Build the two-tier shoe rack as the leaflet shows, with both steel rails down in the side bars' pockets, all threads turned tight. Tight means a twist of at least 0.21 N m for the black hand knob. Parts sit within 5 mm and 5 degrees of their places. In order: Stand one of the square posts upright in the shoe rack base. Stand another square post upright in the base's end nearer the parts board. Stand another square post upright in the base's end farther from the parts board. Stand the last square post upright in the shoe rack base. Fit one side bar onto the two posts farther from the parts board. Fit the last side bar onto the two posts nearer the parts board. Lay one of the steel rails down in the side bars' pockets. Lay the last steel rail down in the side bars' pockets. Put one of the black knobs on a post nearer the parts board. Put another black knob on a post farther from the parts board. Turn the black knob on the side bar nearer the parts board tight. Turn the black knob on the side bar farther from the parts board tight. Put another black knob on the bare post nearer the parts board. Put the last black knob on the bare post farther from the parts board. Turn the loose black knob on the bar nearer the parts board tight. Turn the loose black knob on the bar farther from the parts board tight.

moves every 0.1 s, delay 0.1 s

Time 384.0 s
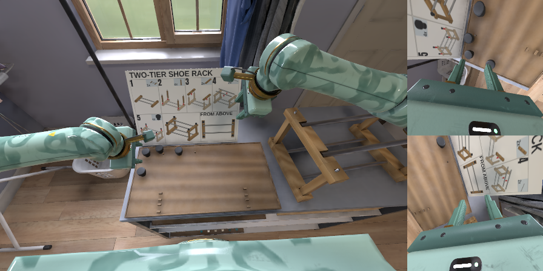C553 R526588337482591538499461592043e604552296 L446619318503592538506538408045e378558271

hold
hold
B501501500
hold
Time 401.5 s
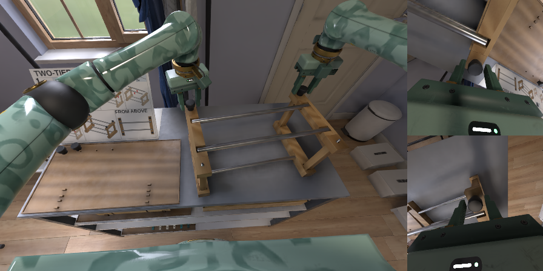C553 R587595366500600500596500527042e607538296 L490595348499600500416500446043e432550304

R500500500500438500500e499505501 L500499500499438500500
R500500500500438500500 L500499500499438500500
R499499500501438500500 L500499499500438500500
R500499499501437500500 L500500499500437500500
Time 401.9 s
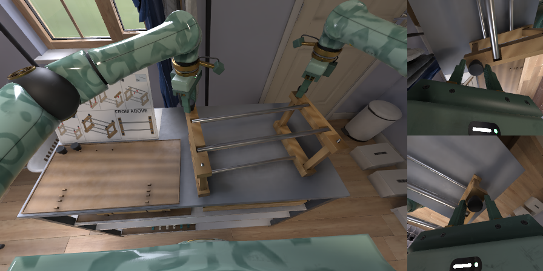C553 R587595366499600499539501592042e606540296 L490595348500600500489500401043e431543305

R501500499501438499500 L500499499499438500500
R500500499500439499500 L501499499499439499500
R499500500500438499500 L500499499499438499500
R499500500500437500500 L500499499499437500500
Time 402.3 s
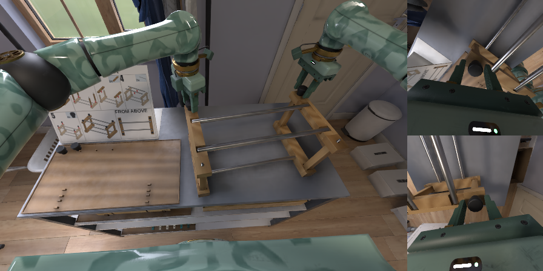C553 R587595366500600499453500588042e606544296 L490595348500600500570500429043e430537305

R500499499501438500500e500504501 L500499500499438500500
R501499499501438500500 L501500499500438500500
R501499499501439500500 L500500499500439500500
R500500499500438500500 L500499499499439500500
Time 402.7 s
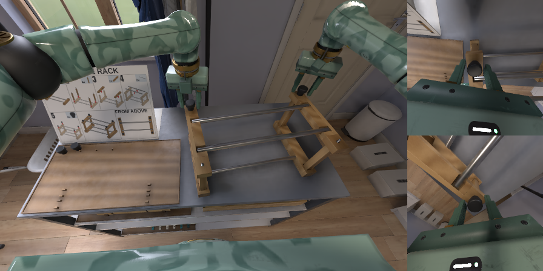C553 R588595366499600500402499518042e605546296 L490595348500600500599500512043e431531305

R499500500500438499500 L500499500499439500500
R499500500500446499478 L500499500500446500478
R500500500500487500500 L500499499500487500500
R500500499500531501500 L500499499500531500500
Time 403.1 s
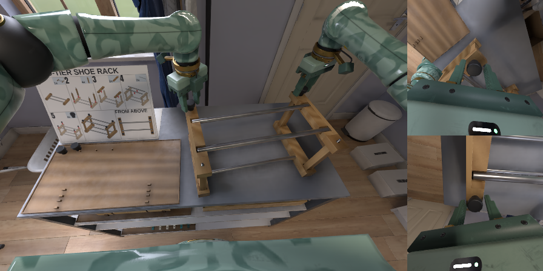C553 R587595366500600500417500444030e604549296 L489595348499600500563500578031e432527305

R500500499500556500500 L500500499500556500500
R500500499500562500500 L499500499501562500500
R500500499500563500500 L499499500501562500500
R500500499500562500500e503490500 L499499500500561500500
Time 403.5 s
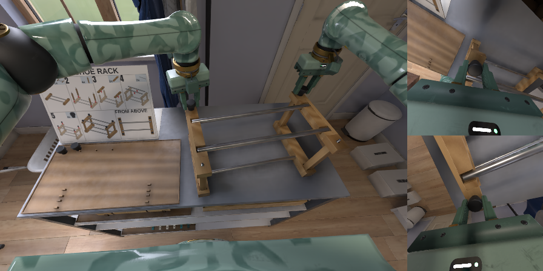C553 R588595366500600500401500517030e605546296 L490595348500600500599500512031e431533305

R500500500500563501500 L500500500500563500500
R500500500500562501500 L500500500501563500500
R499500499500561500500 L499499500501561500500
R499500499500561500500 L499499500502561501500
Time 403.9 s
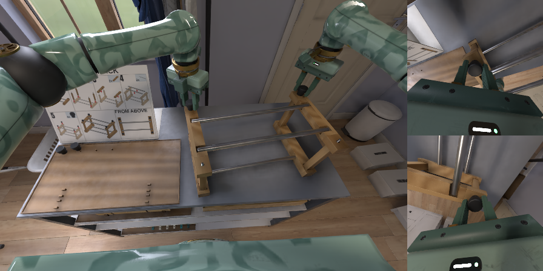C553 R588595366500600500452500588030e606543296 L490595348500600499571499430031e430540305

R500500500500562501500 L499500500502562501500
R500500500500562501500 L500500500502562500500
R499500500500562501500 L500500500501561500500
R499500500500561500500e500489500 L500500500502561500500
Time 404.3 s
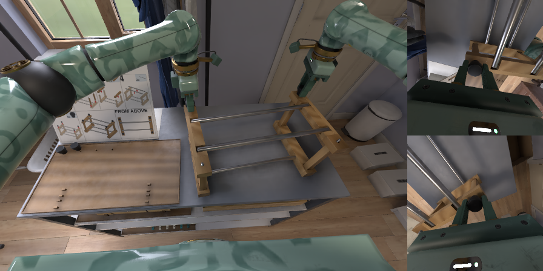C553 R587595366500600500538500593030e606540296 L490595348500600499490499400031e431545305

R500500500500562500500 L499500500502563500500
R500500499500561501500 L499500500502562500500
R500500499500562501500 L500500500501561500500
R500500500500562501500 L501500500501561500500
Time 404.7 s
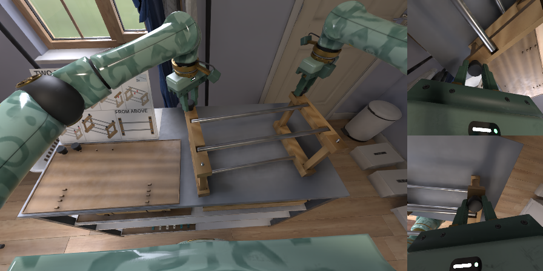C553 R588595366500600500596500528030e607537296 L489595348500600500416500445031e433551304

R499500500499562501500 L500500500501563500500
R499500500500562501500 L500500500501563500500
R499500500500562501500e499489501 L500500500500562500500
R500500500500562501500 L500500500500561500500
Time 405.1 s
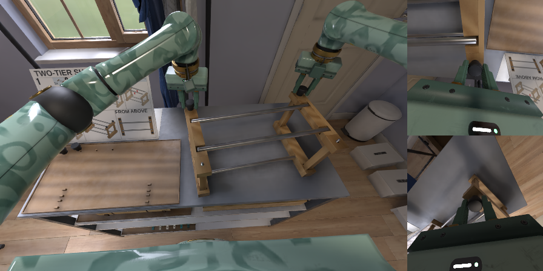C553 R587595366500600500582500443030e606533297 L490595348500600500405500531031e435556303

R500500500500563501500 L500500500501563500500e508515496
R500500500500562500500 L499500500501562500500
R500500499500562500500 L499500499501561500500
R500499499500558500500 L499501500501558501500
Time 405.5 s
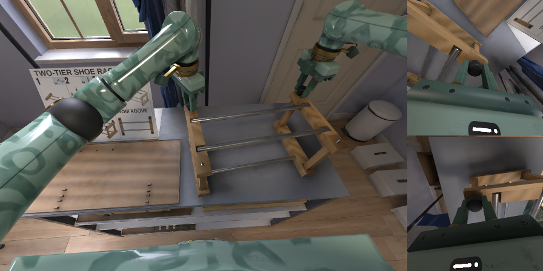C553 R587595366500600499507499400030e605529297 L490595348500600500465501594031e438561301

R500499500500537500500 L500501500501537501500
L500500500500515501500
R500499500500503500500
hold
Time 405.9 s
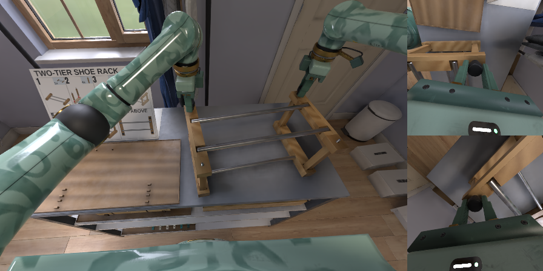C553 R587595366500600500463500407030e605528297 L490595348500600499509501600031e439562301

hold
hold
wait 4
R499499499501476500512 L500501499501476500512e497500500
R499499499501451499500 L500501499501452499500
